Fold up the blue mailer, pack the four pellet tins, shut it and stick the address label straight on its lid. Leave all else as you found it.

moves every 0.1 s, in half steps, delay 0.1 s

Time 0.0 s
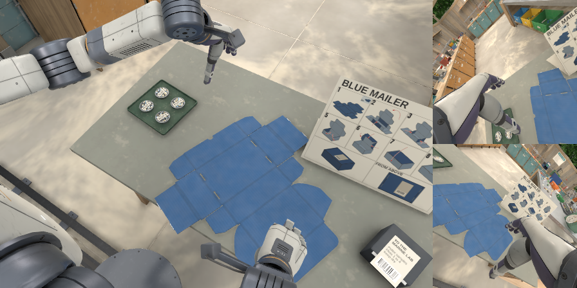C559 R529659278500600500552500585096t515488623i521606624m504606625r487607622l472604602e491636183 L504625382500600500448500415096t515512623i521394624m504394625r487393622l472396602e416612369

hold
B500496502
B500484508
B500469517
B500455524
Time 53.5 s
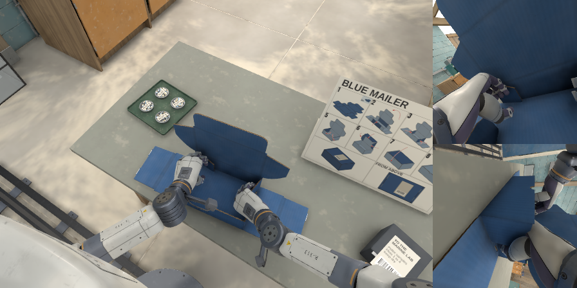C559 R529715330529569567408499540000t513543622i516555625m504553626r488551621l472551609e578622248 L490706349525589539491542410030t515476624i521432625m504430625r488431622l472428609e404673266

Li499498500
L505504506
hold
hold
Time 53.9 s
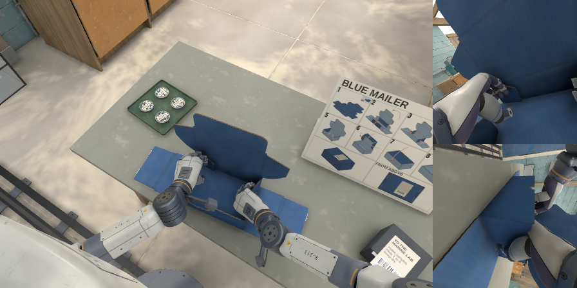C559 R529715330529568567408499540000t513543622i516555625m504553626r488551621l472551609e578622248 L491706349525588539491543410030t515476624i520431625m504430625r488431622l472428609e404673266

hold
L497500500t500511500i500486500m500488500r500488500l500489500e492502503
L491496495t500512500i501483500m500486500e481502508
L480488488i501484499m500488500r500490500l500491500e462502510
L470478481500502500500i501489499m500495500e444502516
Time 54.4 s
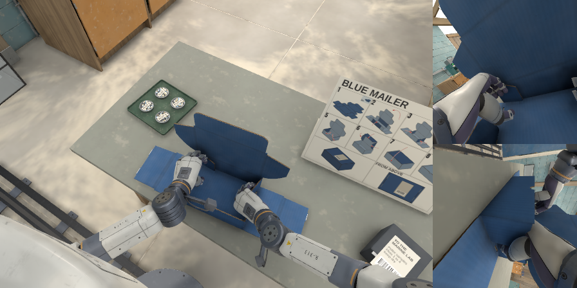C559 R529714330529568567408499540000t513543622i516555625m504553626r488551621l472551609e578622248 L490706349525589539490542410047t515484624i520422625m504421625r488422622l472419609e403673267

L453464479500508500500t500501500m500501500e412500536
L438450483498512501500i500498500e389494559
L429450494493516498500i500505501e385484560
L428460506489518493500i500507501e389474547
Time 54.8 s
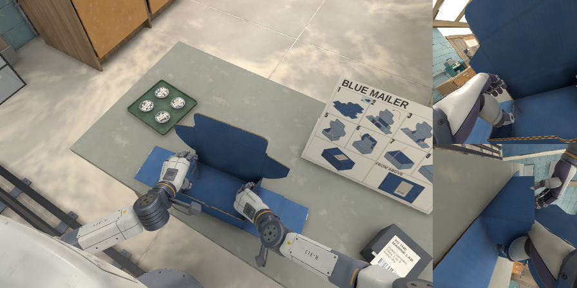C559 R529715330529569567408499540000t513543622i516555625m504553626r488551621l472551609e578622248 L480698344527588538487543411058t515488624i521411624m504418625r488418622l472416609e386673273

L430480522483518488500e393466546
L430496534478518485500i500503500e392454554
L431506544475518481500e393444561
L429508546474516480500e395432564
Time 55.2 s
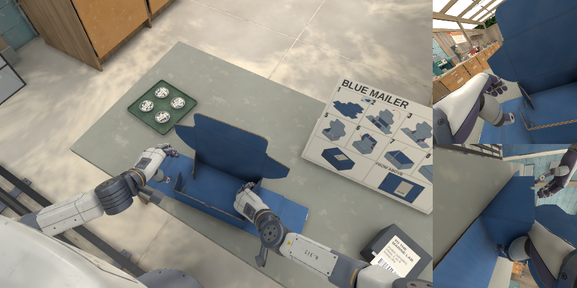C559 R529715330529569567408499540000t513543622i516555625m504553626r488551621l472551609e578622248 L466693347538589524478534409054t515488624i521418625m504419625r488418622l472416609e364666284

L431510544472516481500
L431510544472516481500
R506520498505500503500 L433510545471516479500
R509520498506500508500 L435510544472516481500
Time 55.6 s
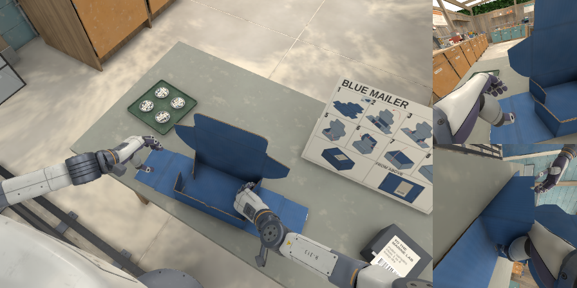C559 R529715330529569567408499540000t513543622i516555625m504553626r488551621l472551609e578622248 L452695355552586503471521407054t515488624i521418625m504419625r488418622l472416609e344650297

R510520497506500508500 L443508537476514483500e453396576
R512520496506500508500 L452508533480512485500e470404572
R510520497508500507500 L459508529482510486500e486410572
R510520497507500505500 L469508525484508490500
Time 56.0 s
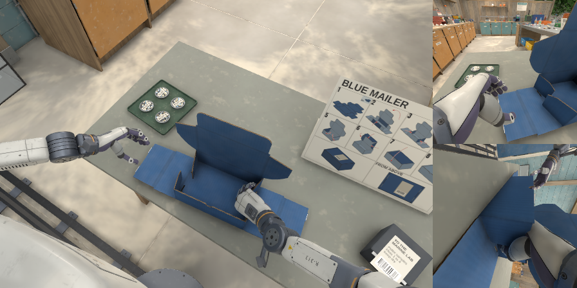C559 R529714330525568568409493540000t513543622i516555625m504553626r488551621l472551609e578624244 L440696361561577483463509408054t515488624i521418625m504419625r488418622l472416609e334630312

R510522497507500505500 L472506522487506493500
R510522497507500505500 L475506520489506493500
R510522497507500505500 L474506518489506493500
R508522497 L477506516491506495500
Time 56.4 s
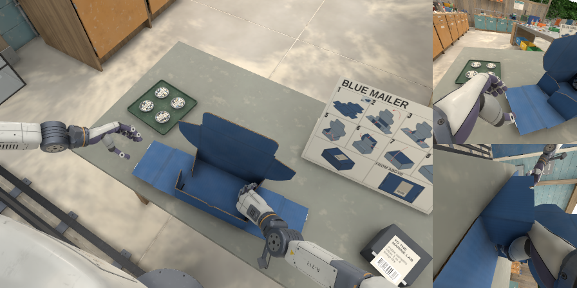C559 R529714330522568570409488540000t513543622i516555625m504553626r488551621l472551609e578625243 L433696366566571474459504409054t515488624i521418625m504419625r488418622l472416609e335614326

L481506512492504496500
R506522498503500500500 L491506507494502499500
hold
hold
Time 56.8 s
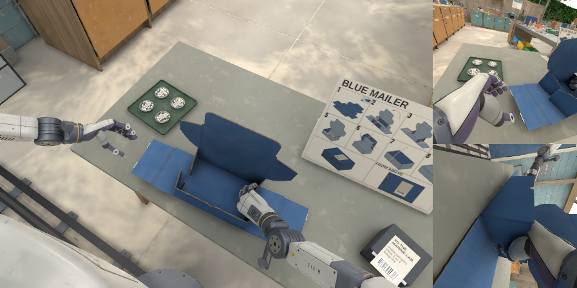C559 R529714330521568570410486540000t513543622i516555625m504553626r488551621l472551609e578624243 L428697368567567468457501410054t515488624i521418625m504419625r488418622l472416609e337609331

hold
hold
hold
L504500499
hold
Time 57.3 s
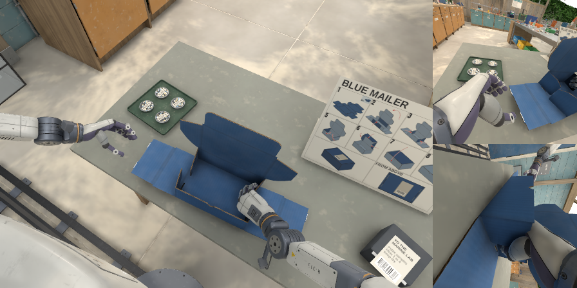C559 R529714330521568571410486540000t513543622i516555625m504553626r488551621l472551609e578625243 L429697367567567468457500410054t515488624i521418625m504419625r488418622l472416609e337609331

hold
hold
R509522498505500503500
R510520497506500508500
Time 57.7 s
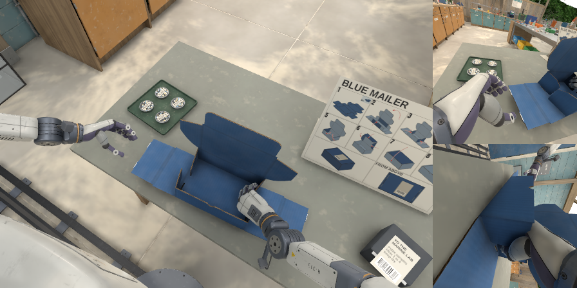C559 R529714330520568571410485540000t513543622i516555625m504553626r488551621l472551609e578625243 L429697367567567468457500410054t515488624i521418625m504419625r488418622l472416609e337609331

L502502503
hold
hold
R509520498505500503500
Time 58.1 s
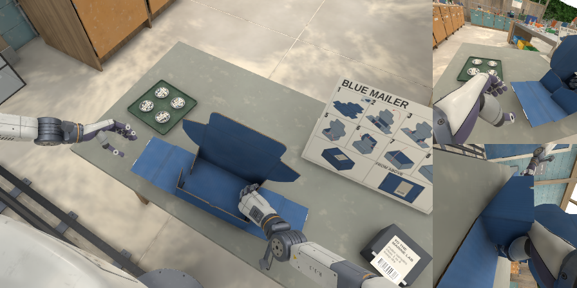C559 R530714329518567572410482540000t513543622i516555625m504553626r488551621l472551609e578624243 L429697367567567468457500410054t515488624i521418625m504419625r488418622l472416609e337609331

R510520497506500508500
hold
R506520498504500502500
hold
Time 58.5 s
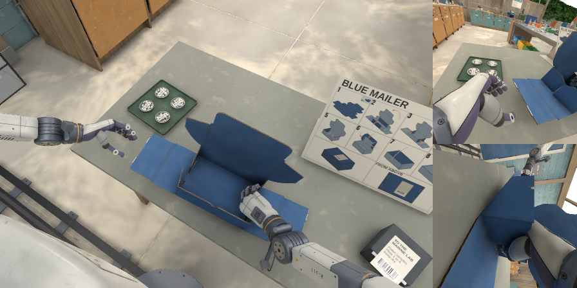C559 R530714329516567573411478540000t513543622i516555625m504553626r488551621l472551609e578624244 L429697367567567468457500410054t515488624i521418625m504419625r488418622l472416609e337609331

L502502503
hold
hold
L504508502
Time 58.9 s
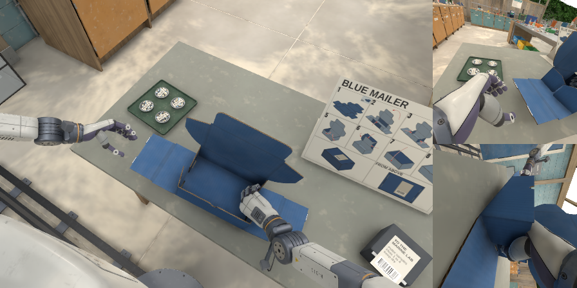C559 R530714329515567573411477540000t513543622i516555625m504553626r488551622l472551609e578624244 L429697367567567468457500410054t515488624i521418625m504419625r488418622l472416609e337609331

L506516501
L510530500
L514542499
L519554495500498500500
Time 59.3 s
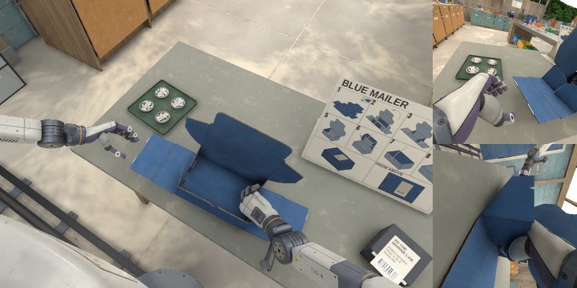C559 R530714329515567573411477540000t513543622i516555625m504553626r488551622l472551609e578624244 L430702367567567468457500410054t515488624i521418625m504419625r488418622l472416609e339613332

L525554493
R506520498 L539542485500498500500
L554524481
R504522499501500494500 L564508475502500499500
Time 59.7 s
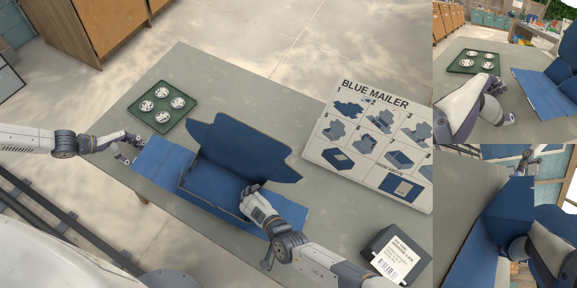C559 R530714329515567573411477540000t513543622i516555625m504553626r488551622l472551609e578624244 L436710364568567469458500409054t515488624i521418625m504419625r488418622l472416609e342620331

R503522500497500487500 L567500472504504499500
R500522503494500479500 L566498474508508497500
R498524504492500473500 L561498477510510497500
R492524506491500472500 L558496480515514493500
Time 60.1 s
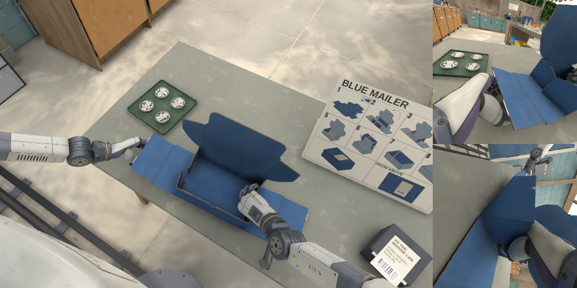C559 R530714329522568570409488540000t513543622i516555625m504553626r488551621l472551609e578625242 L449710359568567469454505411054t515488624i521418625m504419625r488418622l472416609e345629328

R491524507490500475500 L550494483519520492500
R489524509491500479500 L543494489524524489500
R489526506492498483500 L537492492526526487500
R492526503496498488500 L531490494526528487500
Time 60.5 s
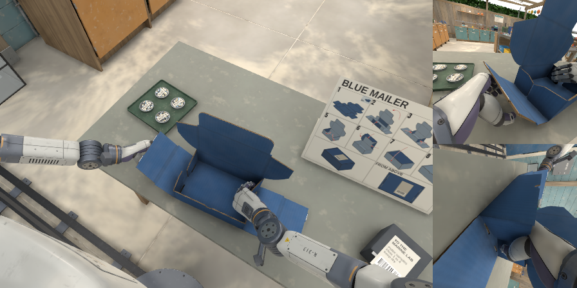C559 R528714331533568566409505541000t513543622i516556625m504553625r488549621l473550609e578623248 L458709355568567469443521420054t515488624i521419625m504419625r488418622l472416609e350633329

R499524498497500492500 L523486497527528486500
L519486495526526485500
L518484496526526485500
L518482496524526486500
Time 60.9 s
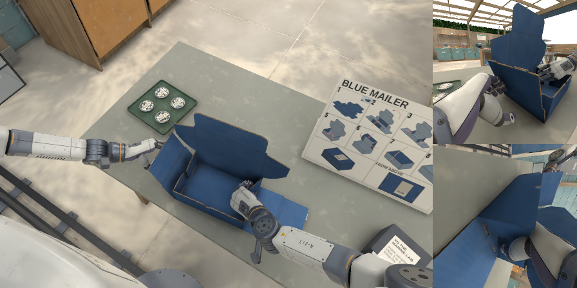C559 R528715331536567565409510541000t513543622i516556625m504552625r488548620l473550609e577621253 L462706353569565469433541438054t515488624i521419625m504419625r488418622l472416609e355633334

L518482496526526485500i501500501
L519482495525526483500
L519480492525526483500i501499501
L516482495524524486500i501498500
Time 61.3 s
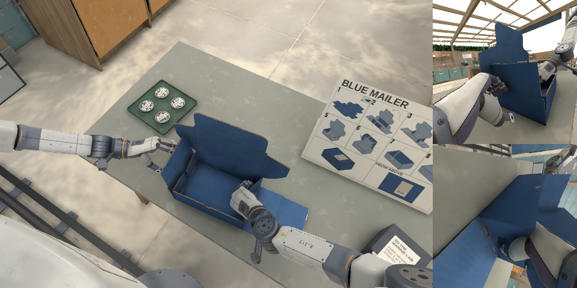C559 R528715331536567565409509541000t513543622i516556625m504552625r488548620l473550609e577622253 L465701352571563468429558460053t515488624i521421626m504419625r488418622l472416609e359632337

L516484495521522488500i501497500
L515488496515516490500i500496500
L510494497509510493500i500495500
L507498499505506496500
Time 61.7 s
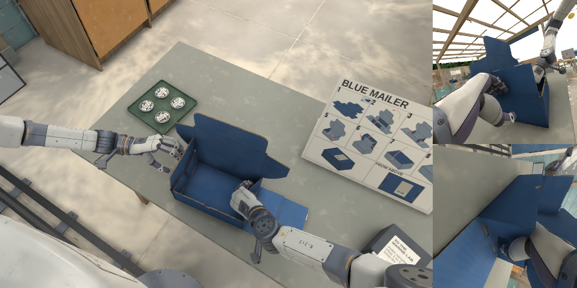C559 R528715331536567565409509541000t513543622i516556625m504552625r488548620l473550609e577622253 L468698351571562467430569478053t515488624i521422626m504419625r488418622l472416609e363632339

Li501494500
hold
Li501493500
hold
